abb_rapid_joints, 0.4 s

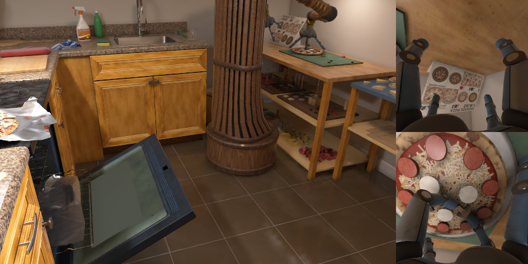R joints 20 65 -85 70 65 -86 16, 775 -48 829, 0 0 -100, 83 56 0, 38, tips 0 -29 163, 145 0 159, 0 29 163, -144 0 160. L joints 26 11 -24 125 -1 -99 -37, 687 302 946, 58 10 -81, -68 60 -42, 195, tips 0 110 179, 110 0 179, 0 -110 179, -110 0 179. Torso joints 368. Base. Camera -1848 -1466 1353, 61 66 -43, 74 -68 0
T_ROB_R: MoveAbsJ [19.7,65.4,-85.3,70.1,64.9,-85.6,16.0], vmax, fine, tool0;
T_ROB_R: g_MoveTo 37.9;
T_ROB_R: Set_thumb [0.0,-28.8,162.7];
T_ROB_R: Set_index [144.9,0.2,158.6];
T_ROB_R: Set_middle [0.2,28.7,163.0];
T_ROB_R: Set_ring [-143.5,0.0,159.9];
T_ROB_L: MoveAbsJ [25.7,11.0,-23.5,125.2,-0.8,-99.4,-36.7], vmax, fine, tool0;
T_ROB_L: g_MoveTo 195.4;
T_ROB_L: Set_thumb [0.0,109.8,178.8];
T_ROB_L: Set_index [109.7,0.0,178.9];
T_ROB_L: Set_middle [0.0,-109.7,178.8];
T_ROB_L: Set_ring [-109.8,0.0,178.8];
Set_torso [367.8];
Set_base [0.0,0.0,0.0];

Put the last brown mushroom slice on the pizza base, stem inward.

T_ROB_R: MoveAbsJ [20.2,65.8,-84.8,71.3,65.2,-86.6,16.3], vmax, fine, tool0;
T_ROB_R: g_MoveTo 39.5;
T_ROB_R: Set_thumb [0.0,-30.3,162.8];
T_ROB_R: Set_index [146.1,0.2,158.0];
T_ROB_R: Set_middle [0.2,30.3,163.0];
T_ROB_R: Set_ring [-146.0,0.0,157.3];
